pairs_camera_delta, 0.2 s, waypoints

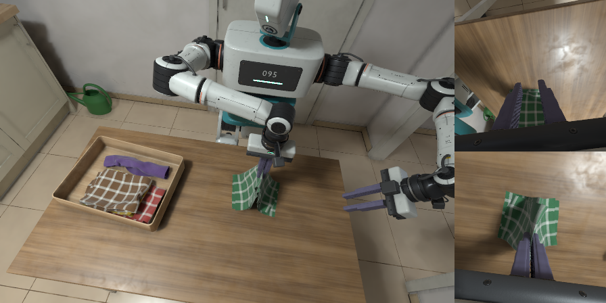R 113 73 762, -6 59 81, -98 -17 5, 3. L 381 160 723, -53 36 77, -17 84 -51, 31. Base. Camera 800, 6 -59 -80

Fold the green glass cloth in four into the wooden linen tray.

R: position x=+2 y=-15 z=-21 grip=-3 | L: position x=+0 y=+0 z=+0 rotation rx=+0.0 ry=-0.1 rz=+0.0 | base forward=+0 left=+0 turn_left=+0.0
